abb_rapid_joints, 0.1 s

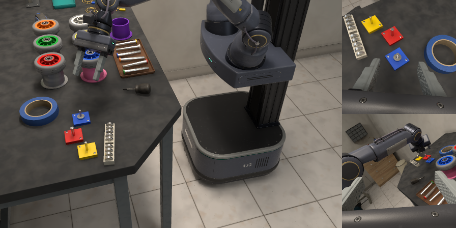R joints -14 -7 -5 119 77 52 97, 393 -41 301, 39 92 -7, 82 -38 -42, 110. L joints -17 49 -40 53 -28 52 -122, 697 402 131, 41 58 -71, 82 -57 0, 58. Torso joints 346. Camera 675 1348 772, -18 -73 -66, -97 24 1
T_ROB_R: MoveAbsJ [-13.9,-7.4,-5.5,118.5,76.7,52.3,96.8], vmax, fine, tool0;
T_ROB_R: g_MoveTo 110.0;
T_ROB_L: MoveAbsJ [-17.1,48.7,-40.4,53.0,-28.0,52.0,-121.5], vmax, fine, tool0;
T_ROB_L: g_MoveTo 57.6;
Set_torso [346.1];

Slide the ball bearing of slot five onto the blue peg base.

T_ROB_L: MoveAbsJ [-18.4,47.7,-40.6,53.6,-28.4,53.1,-121.3], vmax, fine, tool0;
